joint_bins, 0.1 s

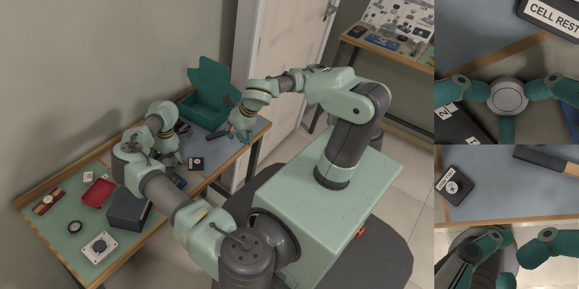R joints 75 48 -72 136 -153 123 -19, 424 -193 128, 30 3 -95, -47 -87 -17, 9, tips 0 0 147, 17 9 109, -17 9 108. L joints 84 3 -104 63 118 -89 97, 567 -13 7, 0 0 -100, -98 -18 0, 37, tips 0 27 133, 22 -13 132, -23 -13 133. Torso joints 387. Base. Camera -67 442 918, 46 -52 -72, -71 -70 5

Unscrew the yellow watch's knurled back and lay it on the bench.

128 128 128 128 128 128 128 17 128 128 128 128 128 128 128 128 128 128 128 128 128 128 128 128 64 128 130 129 130 126 129 126 127 129 128 128 128 128
